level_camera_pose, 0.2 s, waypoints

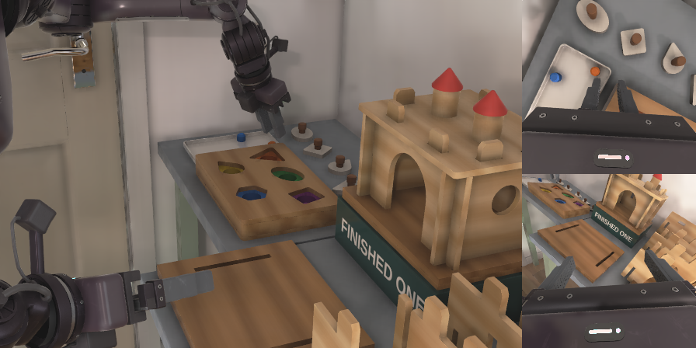R -99 441 645, 62 30 73, 77 -43 -48, 110. L 33 565 1383, 29 92 27, 69 -1 -72, 26. Base. Camera 629, 1 43 90, 100 -1 0
R475610411562530573577457452110 L508641596529592527569499428026 B500500500

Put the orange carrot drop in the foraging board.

L507643602528591530572500431026
